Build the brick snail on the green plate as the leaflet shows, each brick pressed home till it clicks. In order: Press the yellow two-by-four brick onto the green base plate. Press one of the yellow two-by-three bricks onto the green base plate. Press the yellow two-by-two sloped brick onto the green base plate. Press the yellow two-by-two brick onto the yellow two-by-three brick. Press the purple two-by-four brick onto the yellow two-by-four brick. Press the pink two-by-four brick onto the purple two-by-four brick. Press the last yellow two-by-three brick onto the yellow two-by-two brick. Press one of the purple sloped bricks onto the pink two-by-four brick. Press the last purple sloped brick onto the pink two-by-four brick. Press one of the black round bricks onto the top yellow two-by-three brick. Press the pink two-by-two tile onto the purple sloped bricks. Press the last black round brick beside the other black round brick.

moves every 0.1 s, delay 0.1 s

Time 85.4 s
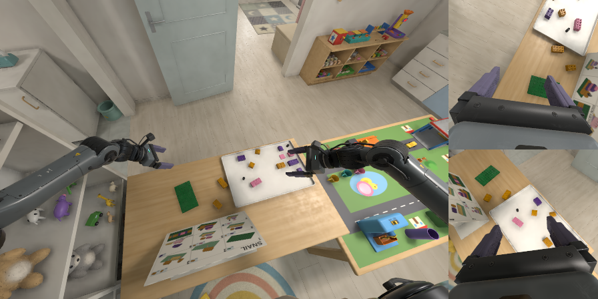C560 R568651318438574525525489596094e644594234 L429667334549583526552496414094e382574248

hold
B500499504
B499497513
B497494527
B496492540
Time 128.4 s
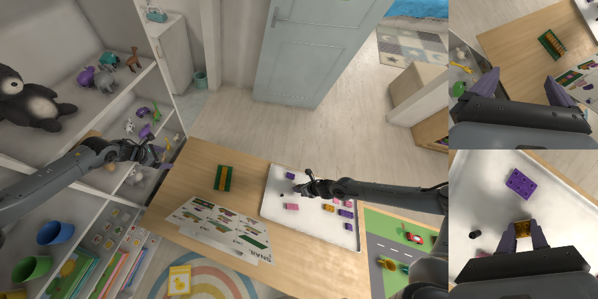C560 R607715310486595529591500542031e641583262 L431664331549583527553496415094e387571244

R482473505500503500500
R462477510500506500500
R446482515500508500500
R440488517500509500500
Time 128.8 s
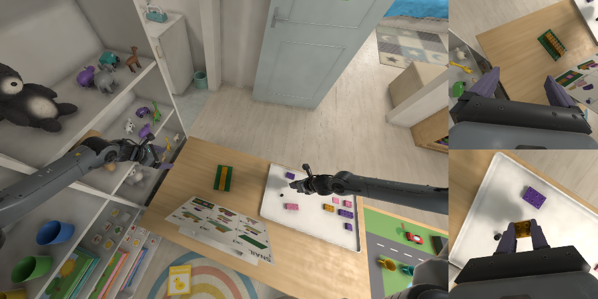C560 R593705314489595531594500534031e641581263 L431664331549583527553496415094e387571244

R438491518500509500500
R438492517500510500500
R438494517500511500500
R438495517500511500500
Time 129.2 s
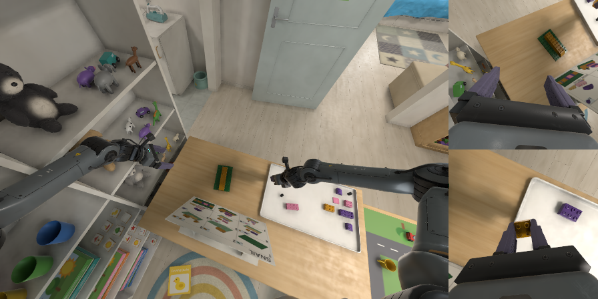C560 R566701321493594532598500520031e627587279 L432664331549583527553496415094e387571244

R438496517500511499500e448515537
R438497517500511499500e441514535
R437498517500511500500
R438499517500511500500
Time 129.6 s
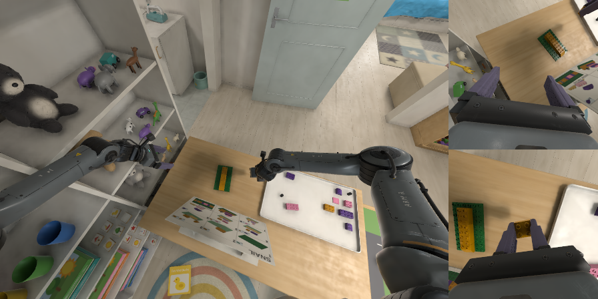C560 R538700329499594533600500503031e602595293 L431665331549583527553496415094e387571245

R438500517500510500500
R439502516500509500500
R445505514500508500500
R453507512500507500500
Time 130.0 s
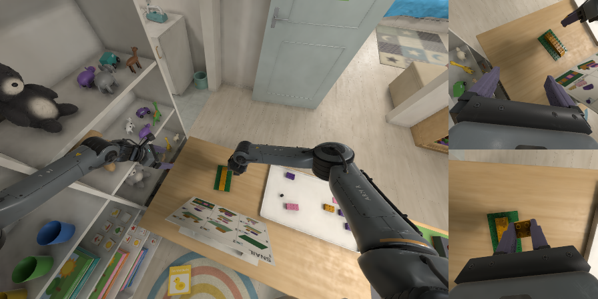C560 R512701336504595532599500489031e574601298 L431664331549583527553496415094e387571245

R468508509500504500500
R481508505500502500500
R492506503
R497504501
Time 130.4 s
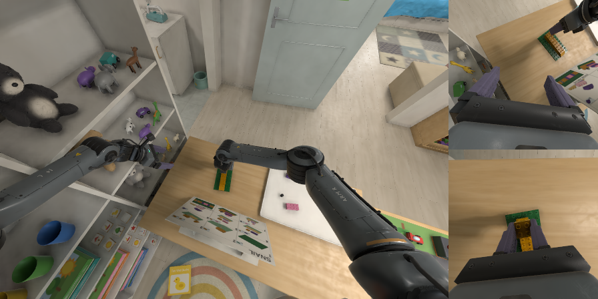C560 R502705338505595532599500485031e561604296 L432664331549583527553496415094e387571245

hold
hold
hold
R500503500
R500507500
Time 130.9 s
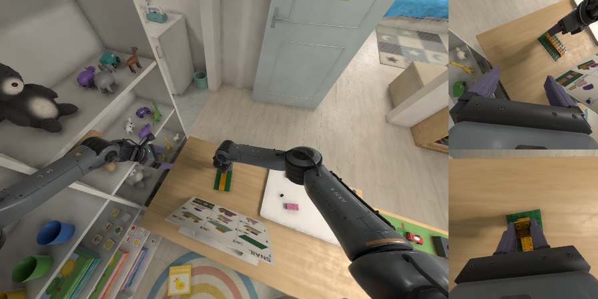C560 R502705338505595532599500485031e561604296 L432664331549583527553496415094e387571245

R500509500
R500509500
R500508500
R500506499
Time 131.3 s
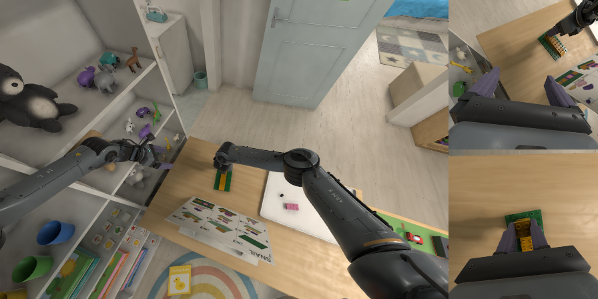C560 R502709338505595532599500485031e560606295 L432664331549583527553496415094e387571245

R500504500
R500502500
hold
hold
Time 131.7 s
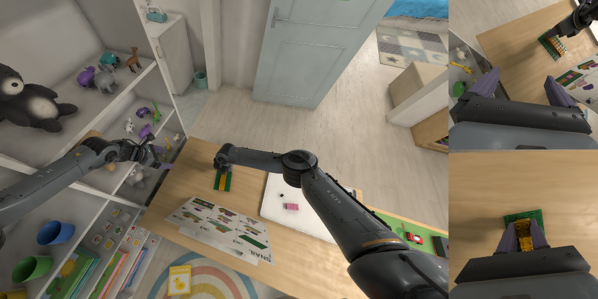C560 R502710338505595532599500485031e559606295 L432664331549583527553496415094e387571244

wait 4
R500501500500501500500
R500502500
R500502500
R500502500
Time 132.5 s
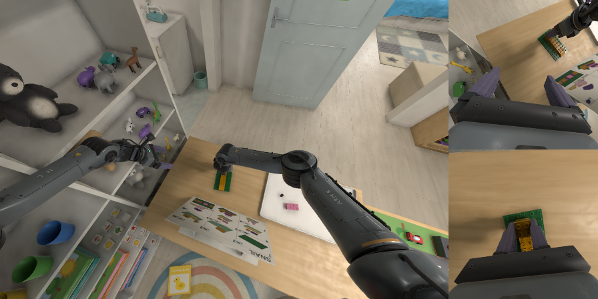C560 R502711338505595532599500484031e559607294 L431664331549583527553496415094e387571244

R500503500
R500504500
R501507500
R501508500
R501509499
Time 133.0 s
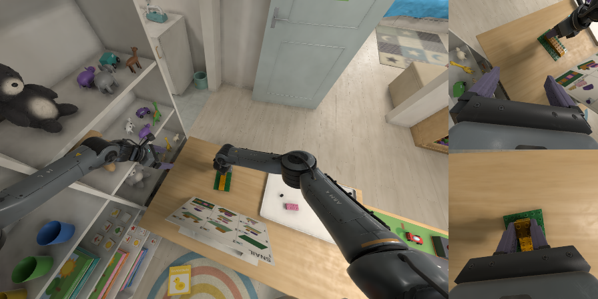C560 R501711339505594533599500484031e558607294 L432664331549583527553496415094e387571244

R502509498
hold
hold
hold
R500500499500500500500
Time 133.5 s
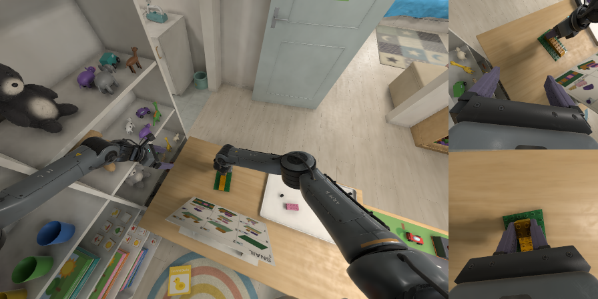C560 R501712339505595532599500484031e558608294 L432664332549583527553497415094e387571244

R501500499500500500510
hold
hold
hold
hold
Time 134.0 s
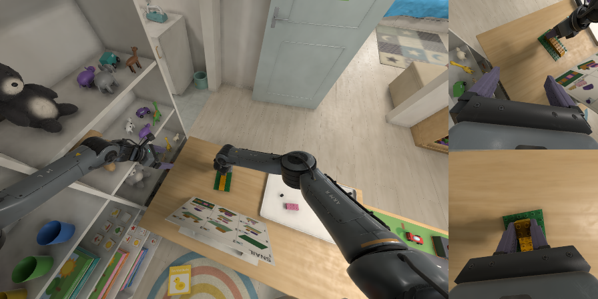C560 R502712338505595532599500484031e559607294 L432664331549583527553496415094e387571244

hold
hold
hold
hold
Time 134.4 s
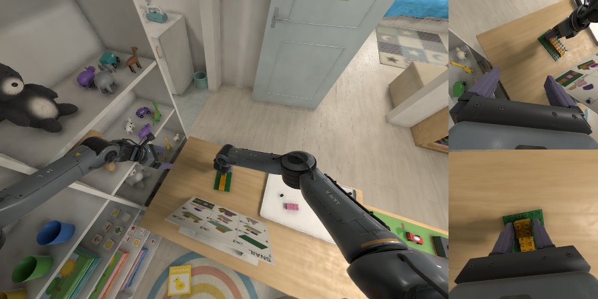C560 R502712338505595532599500484041e559607294 L432664331549583527553496415094e387571244

hold
R500488500500500500504
R503478499500501500500
R520478495500505500500
R539485486500510500500
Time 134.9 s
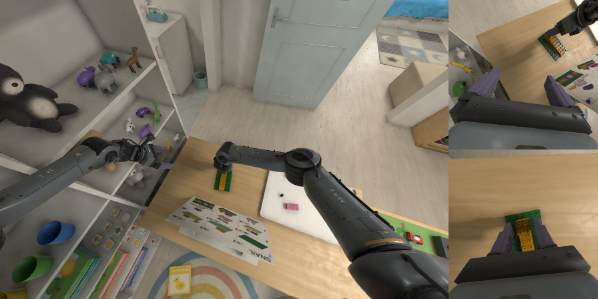C560 R505705337506595532598500481045e565605296 L431664332549583527553497415094e387571244

R553490481500513500500
R558494479500515500500
R561496479500517499500
R561497478499517499500
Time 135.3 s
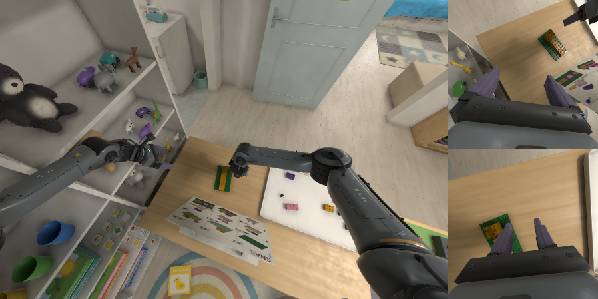C560 R530701329513594531591500459045e587604294 L432664331549583527553496415094e387571244

R560497478499517500500
R561498478500518500500e544492486
R560498478500519499500
R560499478500519499500
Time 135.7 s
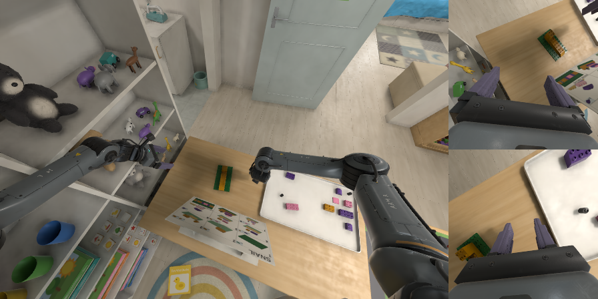C560 R556700319521594526577500436045e606601288 L432664331549583527553496415094e387571244

R560500478500520500500
R560499478500520500500
R560499478500519500500
R560500478499519499500
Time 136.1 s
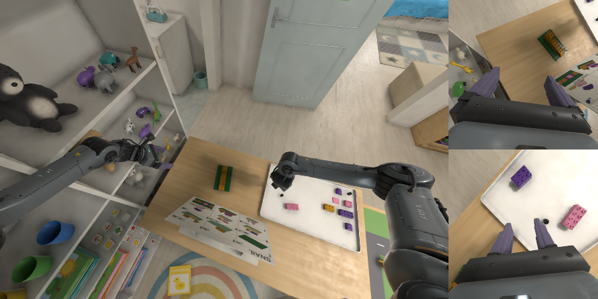C560 R583699310527594519555501416045e624596277 L431664331549583527553496415094e387571244

R560500478499520499500
R559500477500520500500
R560500477500519500500
R559501477500519500500
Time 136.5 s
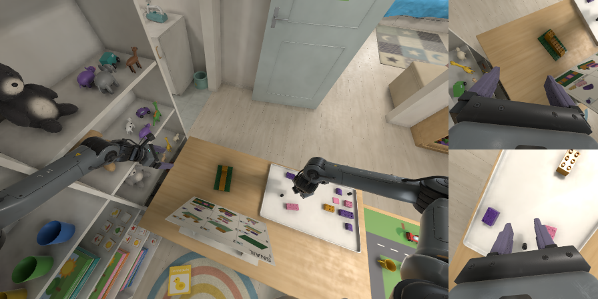C560 R609700300532594509528500404045e638588265 L432664331549583527553496415094e387571244

R558501478500519500500
R559502478500518499500
R559502478500518499500
R559503477500517500500
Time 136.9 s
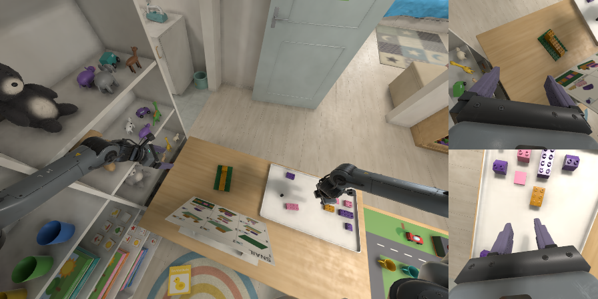C560 R635700290534594500499500400045e646580254 L432664331549583527553496415094e387571244

R558504477500516500500
R557505478500516500500
R550506481500513500500
R542507484500510500500
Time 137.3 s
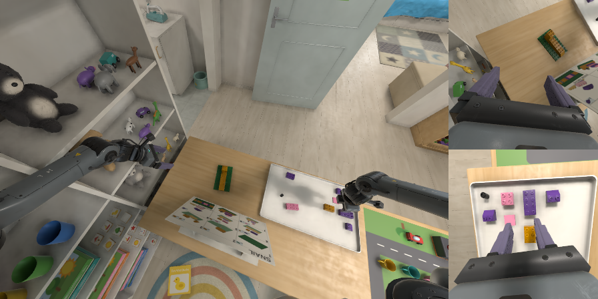C560 R660703281533594492476500403045e649575248 L432664331549583527553496415094e387571244

R529508489500507500500
R519507493500504500500
R509506497
hold
